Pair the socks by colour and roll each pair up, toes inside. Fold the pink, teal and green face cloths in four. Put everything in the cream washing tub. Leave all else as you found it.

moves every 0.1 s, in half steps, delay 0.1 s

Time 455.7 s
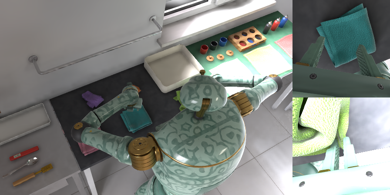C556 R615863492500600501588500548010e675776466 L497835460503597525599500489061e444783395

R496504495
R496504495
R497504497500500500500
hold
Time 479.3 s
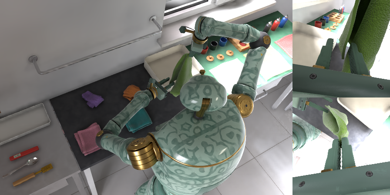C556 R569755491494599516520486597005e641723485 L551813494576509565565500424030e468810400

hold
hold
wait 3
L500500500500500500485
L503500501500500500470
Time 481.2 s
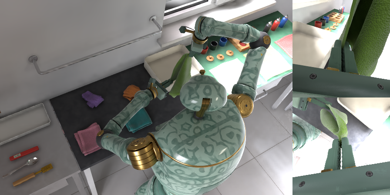C556 R569755491494599516520486597005e641723485 L552813494576509565565500424003e468810400

L502498499
hold
hold
hold
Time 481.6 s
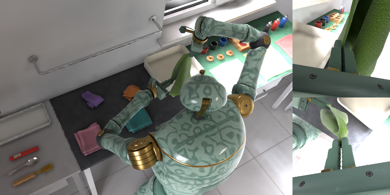C556 R569755491494599516520486597005e641723485 L552813494576509565565500424003e468810400

hold
hold
hold
hold
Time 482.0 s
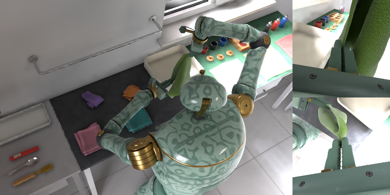C556 R569755491494599516520486597005e641723485 L552813494576509565565500424003e468810400

hold
hold
hold
hold
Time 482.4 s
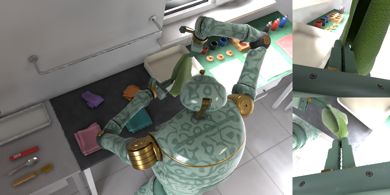C556 R569755491494599516520486597005e641723485 L552813494576509565565500424003e468810400

hold
hold
hold
hold
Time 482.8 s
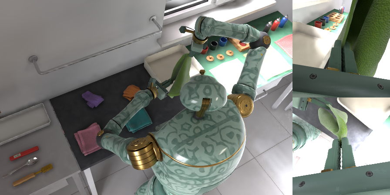C556 R569755491494599516520486597005e641723485 L552813494576509565565500424003e468810400

hold
hold
hold
R502502499502498499500 L496498495500500504500
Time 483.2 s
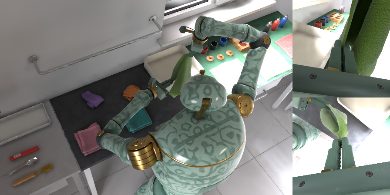C556 R569755491494599516520486597005e641723485 L552813494576509565565500424003e468810400

R504504499502496499500 L493496492497502508500
R506508500500492500500 L488494485492504512500
R510512503500488500500 L485494482489504517500
R512516504499486498500 L479492478487506522500
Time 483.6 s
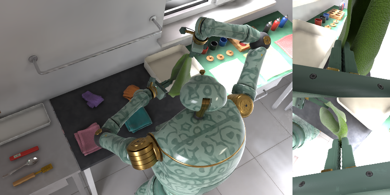C556 R569756491494599516517485597005e642725485 L550813493576514564564501423003e465808401

R514518503499484498500 L475488475484506525500
R514518503500482500500 L473486474482506526500
R515520505500482500500 L475486473485506527500
R515520505500482500500 L479484474485506527500
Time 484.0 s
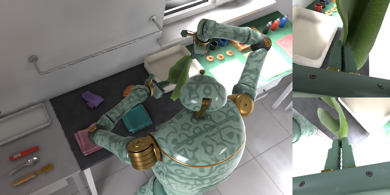C556 R572760492493599515505486599005e645729486 L545810488574534559561503421003e458800402

R515520505502482499500 L479480474485504529500
R517518504502484499500 L482478475485504529500
R517518504502484499500 L483476477485504529500
R517520504500484500500 L483474477484502530500
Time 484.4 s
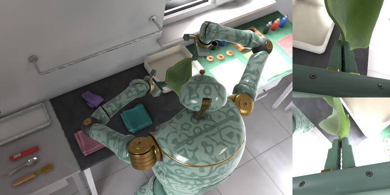C556 R575765493491599514493485599005e649734486 L540806483566554552558507419003e453788405

R516520502500484500500 L483476477485502529500
R516518502502484499500 L484474476485502529500
R514520503502484499500 L484474476485502529500
R515520505502484499500 L488472479485502529500
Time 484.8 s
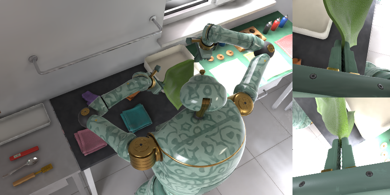C556 R578769494489598514481484597005e653739485 L537801478554571545556510418003e451773410

R515520505500486500500 L490472480485502529500
R512520504500486500500 L491470482486502531500
R512522504502486499500 L492468484486500531500
R512522504502486499500 L494468483488500530500
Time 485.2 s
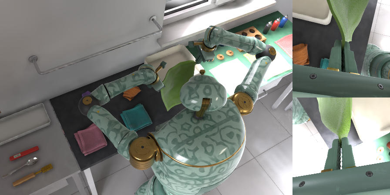C556 R581773495488598513470484594005e656743484 L534795474538585537552513416003e453757416

R512522504502486499500 L494468483487500528500
R512522504502486499500 L494468483487498528500
R512522504502488499500 L494466485487498528500
R510520503500488500500 L494470485489500528500
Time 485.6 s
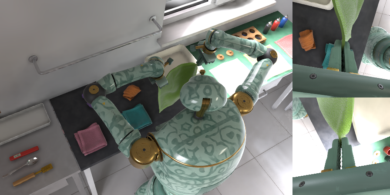C556 R583778497487598513461483590005e660747483 L533788471519594529550516415003e460741420

R508516503502490499500 L495476487490500523500
R505512502502492499500 L496482491492500518500
R504508500 L498486494495500510500
R502504499500498500500 L499492496
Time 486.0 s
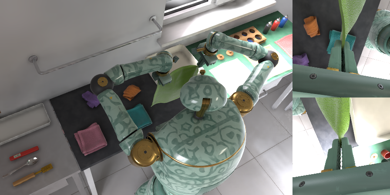C556 R585782497487598513454483587005e662749482 L532783468503598521548518414003e468730422

L499496498501500502500
hold
hold
R502498499
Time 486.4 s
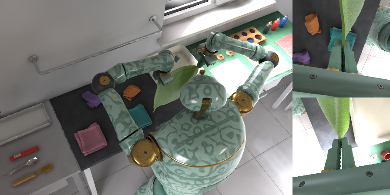C556 R585783497487598513453483587005e662750481 L532782468501598521547518414003e469728422

L499500498
hold
hold
hold
